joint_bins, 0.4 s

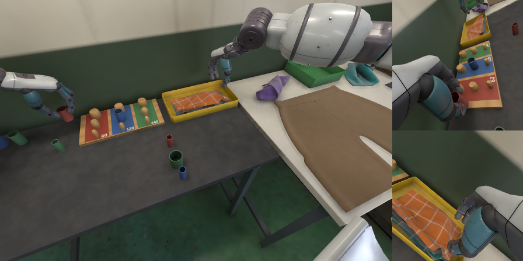R joints 113 79 -85 110 66 -57 37, 717 -461 127, 0 0 -100, 100 0 0, 52, tips 21 22 153, 30 94 154, 6 94 154. L joints 109 39 -75 76 106 -64 -45, 858 128 118, 1 -4 -100, -25 97 -5, 24, tips 21 -35 153, 30 -78 155, 6 -80 155. Torso joints 383. Head -32 49. Camera 219 -41 530, 56 -35 -75, -52 -85 0

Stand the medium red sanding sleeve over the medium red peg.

128 128 128 128 128 128 128 112 128 128 128 128 128 128 128 128 128 125 120 127 140 119 133 140 19 128 128 128 128 128 128 128 128 128 128 128 128
